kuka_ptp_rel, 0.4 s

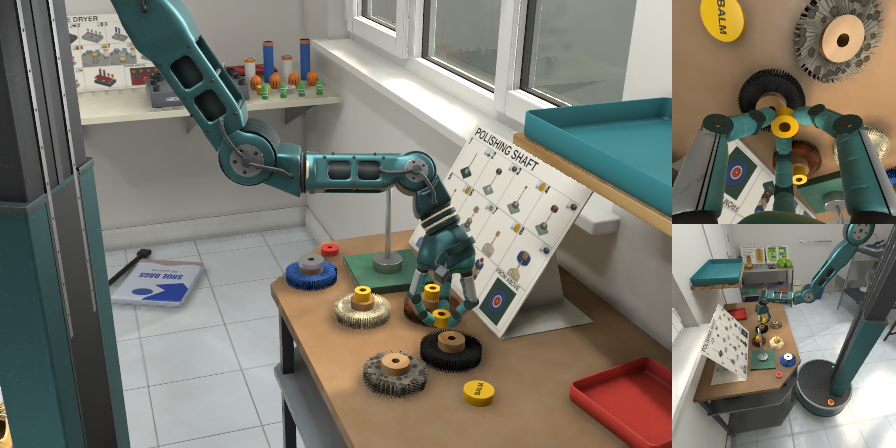R joints -9 24 66 -30 -61 -130, 563 30 82, -1 -1 -100, -84 54 0, 24, tips 0 -20 152, 18 11 152, -18 10 152. Torso joints 775. Base. Camera 578 -1120 749, -15 90 -40, 99 16 0

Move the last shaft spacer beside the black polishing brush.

PTP_REL {A1 -0.96, A2 2.64, A3 -4.24, A4 0.70, A5 1.84, A6 -0.84}
GRIP(9.1)
SET_thumb({thumb_x 0.0, thumb_y -1.7, thumb_z 0.8})
SET_index({index_x 1.8, index_y 0.9, index_z 1.8})
SET_middle({middle_x -1.7, middle_y 0.8, middle_z 0.8})
